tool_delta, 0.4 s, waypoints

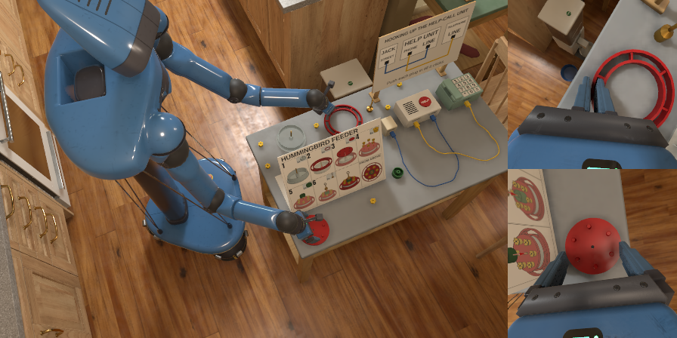R 102 1635 491, 41 90 17, 38 0 -93, 94. L 219 1667 1055, 37 87 34, 68 0 -73, 13. Base. Camera 1690, -7 91 42, 100 7 0

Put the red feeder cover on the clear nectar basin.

R500500500 L498500504500500500487 B500500500
